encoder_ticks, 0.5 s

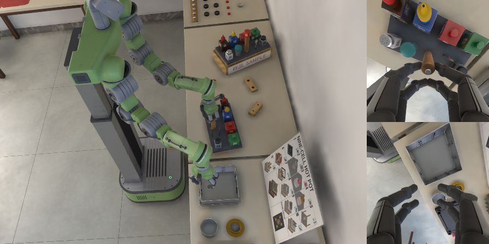R joints 45 1 86 28 114 154 92, 410 -529 228, 0 0 -100, 92 -39 0, 40, tips 19 -28 146, 18 28 147, -18 28 146, -18 -28 146. L joints -41 14 43 58 63 -152 -136, 453 -128 137, 0 0 -100, 50 -87 0, 19, tips 19 18 146, 18 -18 146, -18 -5 141, -18 5 141. Torso joints 738. Base. Camera 464 -1173 1612, -8 57 -82, 99 -1 -11
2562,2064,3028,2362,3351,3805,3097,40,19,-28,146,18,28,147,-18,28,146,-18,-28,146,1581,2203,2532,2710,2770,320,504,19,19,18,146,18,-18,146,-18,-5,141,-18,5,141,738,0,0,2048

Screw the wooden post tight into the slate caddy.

2562,2065,3027,2362,3351,3805,3097,40,18,-28,146,18,28,147,-18,28,147,-18,-28,146,1580,2209,2566,2648,2727,373,725,27,19,22,146,18,-22,146,-18,-9,141,-18,9,141,738,0,0,2048
